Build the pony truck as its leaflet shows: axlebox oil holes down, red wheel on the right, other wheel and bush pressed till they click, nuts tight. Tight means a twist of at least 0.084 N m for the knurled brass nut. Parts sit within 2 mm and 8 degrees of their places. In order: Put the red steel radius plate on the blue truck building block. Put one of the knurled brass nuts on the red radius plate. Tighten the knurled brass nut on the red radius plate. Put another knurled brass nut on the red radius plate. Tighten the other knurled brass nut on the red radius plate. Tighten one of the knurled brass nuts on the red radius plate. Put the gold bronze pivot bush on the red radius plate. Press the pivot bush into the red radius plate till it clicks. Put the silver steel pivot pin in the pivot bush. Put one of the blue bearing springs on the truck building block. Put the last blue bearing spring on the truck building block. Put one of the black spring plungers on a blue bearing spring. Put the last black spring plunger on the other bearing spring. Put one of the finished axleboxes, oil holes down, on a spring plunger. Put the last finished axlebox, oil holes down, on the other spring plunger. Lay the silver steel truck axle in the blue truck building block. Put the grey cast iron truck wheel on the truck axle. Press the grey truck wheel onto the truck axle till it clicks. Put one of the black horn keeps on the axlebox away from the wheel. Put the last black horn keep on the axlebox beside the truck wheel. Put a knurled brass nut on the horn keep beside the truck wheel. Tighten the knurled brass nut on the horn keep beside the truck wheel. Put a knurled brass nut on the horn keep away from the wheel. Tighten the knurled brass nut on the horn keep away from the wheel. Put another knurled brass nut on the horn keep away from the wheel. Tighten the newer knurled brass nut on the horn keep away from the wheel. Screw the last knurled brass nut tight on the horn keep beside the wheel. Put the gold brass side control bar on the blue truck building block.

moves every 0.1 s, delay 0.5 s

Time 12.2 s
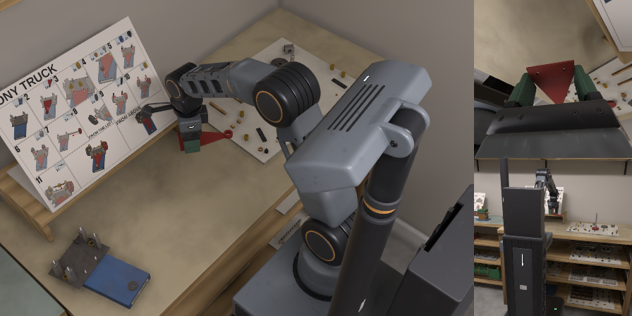C549 R470761489500600501482499598068e523672436

R462506442499516500500
R462507442499516500500
R463508442499515500500
R464509444500514500500
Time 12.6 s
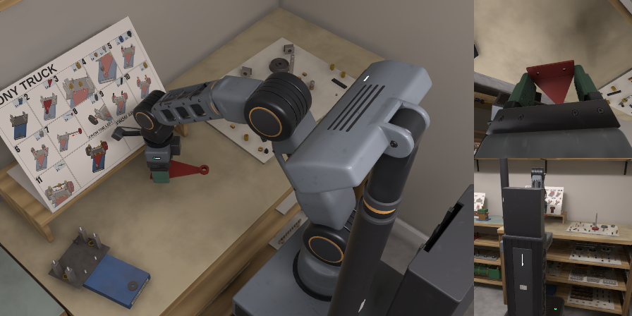C549 R454761465500600500505500600068e518671428

R466511448500511500500
R470511454499507500500
R478512464499504500500
R484513474
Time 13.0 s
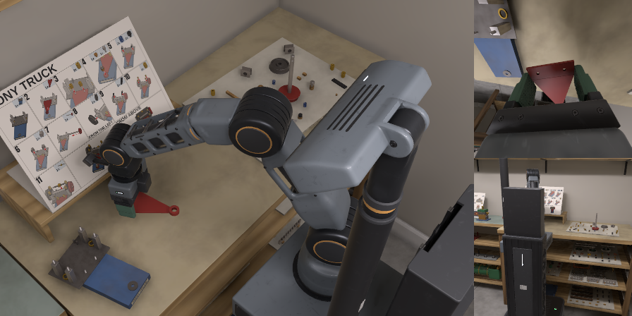C549 R438763441500600500528500596068e510673420

R491513485
R495510493
hold
hold
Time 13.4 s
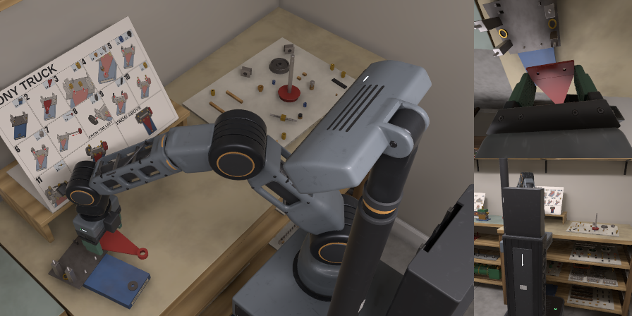C549 R424767420500600501543500590068e501680412

hold
hold
hold
R501497500
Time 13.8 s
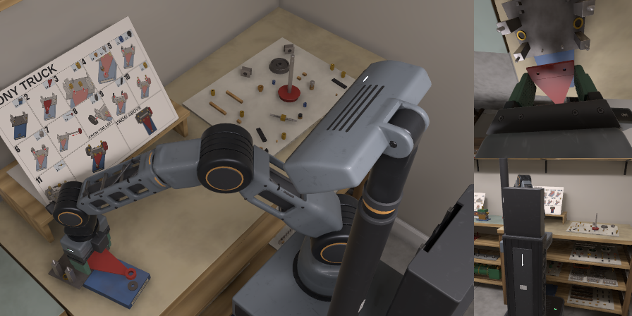C549 R420772413500600500544500590068e496684410

R502495500
R503497500500500499500
R503502500
R503511501
R502518501
R501521500
